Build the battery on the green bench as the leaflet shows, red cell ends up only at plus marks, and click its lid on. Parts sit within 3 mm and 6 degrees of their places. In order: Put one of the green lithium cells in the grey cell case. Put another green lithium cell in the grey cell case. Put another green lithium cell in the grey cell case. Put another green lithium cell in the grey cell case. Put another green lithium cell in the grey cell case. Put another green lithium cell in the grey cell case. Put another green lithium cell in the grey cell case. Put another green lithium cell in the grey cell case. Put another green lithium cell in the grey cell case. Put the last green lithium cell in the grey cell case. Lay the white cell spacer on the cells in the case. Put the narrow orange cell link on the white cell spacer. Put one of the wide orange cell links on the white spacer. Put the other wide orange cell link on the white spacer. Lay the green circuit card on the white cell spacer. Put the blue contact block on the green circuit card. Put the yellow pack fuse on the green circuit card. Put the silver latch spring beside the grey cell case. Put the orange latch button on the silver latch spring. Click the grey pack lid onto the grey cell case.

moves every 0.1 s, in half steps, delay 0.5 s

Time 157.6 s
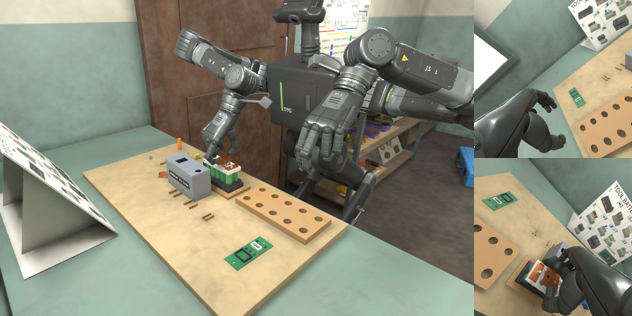C525 R488589438506598518428516432021t516522607i517570608m506545563r490542556l478541551e460521512 L538562383500600500574500567053t515488625i524419626m506419625r490460566l479461559e630542400

R503500506497500503500
R503500506493500507500
R501504504488500513500
R501506504483500517500
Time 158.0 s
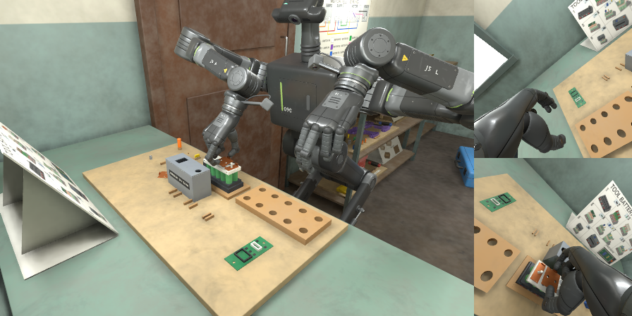C525 R489590438505599515426514434021t516522607i518570608m506545563r490543556l478541551e461520512 L538563383500600500574500567053t515488625i524419626m506419625r490460566l479461559e630542400

R503506503486500514500
R503502503492500509500
R500500503
hold
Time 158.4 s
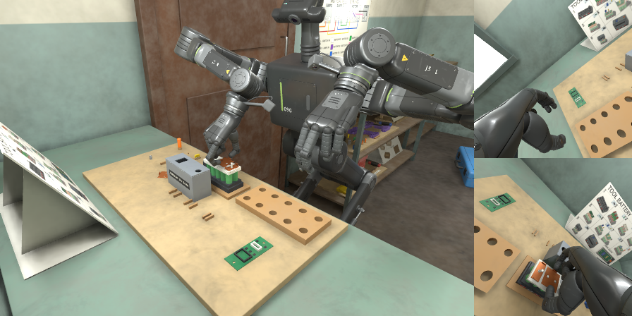C525 R489591438501599512426509433021t516522607i518570608m506545563r490543556l478541551e461520512 L538562383500600500574500567053t515488625i524419626m506419625r490460566l479461559e630542400

hold
hold
Li500498500
Lt500506501i498492501m499509497
